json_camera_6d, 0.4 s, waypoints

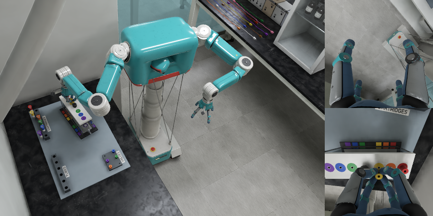R -546 -52 1633, -9 61 79, 10 -78 62, 11, tips 0 -11 123, 11 0 123, 0 13 123, -13 0 124. L 249 31 1696, -9 61 79, -90 29 -33, 126, tips 0 73 123, 73 0 123, 0 -73 123, -73 0 123. Base. Camera 1483, 9 -61 -79
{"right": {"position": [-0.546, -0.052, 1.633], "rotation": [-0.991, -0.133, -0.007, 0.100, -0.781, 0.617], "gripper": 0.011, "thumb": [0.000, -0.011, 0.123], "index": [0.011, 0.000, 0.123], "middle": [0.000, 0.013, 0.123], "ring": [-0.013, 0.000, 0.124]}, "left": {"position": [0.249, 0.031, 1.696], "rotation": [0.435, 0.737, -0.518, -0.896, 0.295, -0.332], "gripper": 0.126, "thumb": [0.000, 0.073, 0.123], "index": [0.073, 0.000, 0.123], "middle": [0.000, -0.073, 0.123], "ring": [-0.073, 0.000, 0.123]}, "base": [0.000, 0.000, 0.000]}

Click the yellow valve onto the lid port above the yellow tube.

{"right": {"position": [-0.548, -0.044, 1.644], "rotation": [-0.990, -0.140, -0.004, 0.108, -0.781, 0.615], "gripper": 0.000, "thumb": [-0.001, -0.004, 0.119], "index": [-0.001, 0.002, 0.117], "middle": [-0.002, -0.002, 0.115], "ring": [0.005, 0.002, 0.114]}, "left": {"position": [0.249, 0.032, 1.696], "rotation": [0.434, 0.737, -0.517, -0.896, 0.295, -0.332], "gripper": 0.126, "thumb": [0.000, 0.073, 0.123], "index": [0.073, 0.000, 0.123], "middle": [0.000, -0.073, 0.123], "ring": [-0.073, 0.000, 0.123]}, "base": [0.000, 0.000, 0.000]}
